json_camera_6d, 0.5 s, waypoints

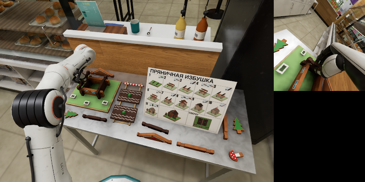R -360 -68 1002, 11 45 88, -96 -18 22, 12, tips 21 50 177, 33 83 178, 9 84 177, -14 60 82, -31 58 74. Base. Camera 837, -9 -60 -80
{"arm": {"position": [-0.360, -0.068, 1.002], "rotation": [-0.262, 0.872, -0.414, -0.958, -0.185, 0.218], "gripper": 0.012, "thumb": [0.021, 0.050, 0.177], "index": [0.033, 0.083, 0.178], "middle": [0.009, 0.084, 0.177], "ring": [-0.014, 0.060, 0.082], "little": [-0.031, 0.058, 0.074]}, "base": [0.000, 0.000, 0.000]}

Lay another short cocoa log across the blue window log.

{"arm": {"position": [-0.360, -0.066, 1.004], "rotation": [-0.266, 0.870, -0.416, -0.958, -0.189, 0.217], "gripper": 0.000, "thumb": [0.022, 0.059, 0.174], "index": [0.033, 0.078, 0.176], "middle": [0.009, 0.080, 0.176], "ring": [-0.015, 0.061, 0.080], "little": [-0.031, 0.059, 0.073]}, "base": [0.000, 0.000, 0.000]}
